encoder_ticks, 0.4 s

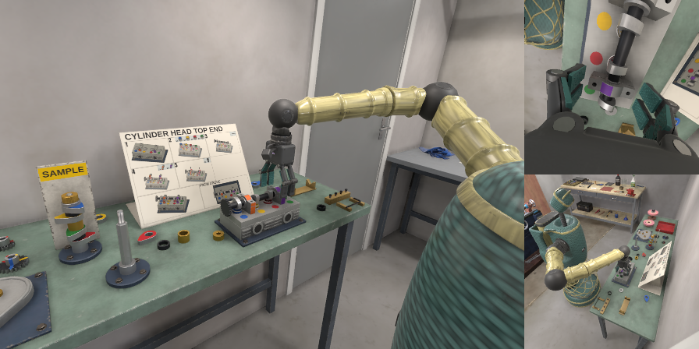R joints 120 43 68 111 110 81 -25, 677 -139 109, 1 1 -100, 100 -3 1, 87. Torso joints 534. Base. Camera 90 432 456, 71 -61 -35, -64 -77 5
3415,2535,2825,3313,3301,2974,1761,87,534,0,0,2048

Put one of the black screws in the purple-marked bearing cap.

3433,2533,2834,3303,3323,2994,1754,87,534,0,0,2048
